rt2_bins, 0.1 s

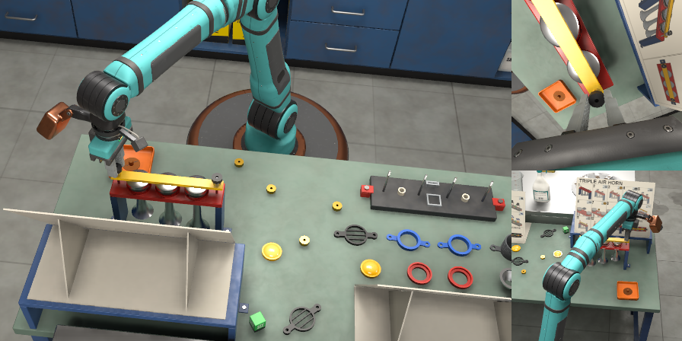R 648 -401 219, -1 0 -100, 94 -34 0, 24. Camera 1609 -147 1374, -64 4 -77, 0 100 5

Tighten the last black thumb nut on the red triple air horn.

0 128 128 128 128 128 128 222
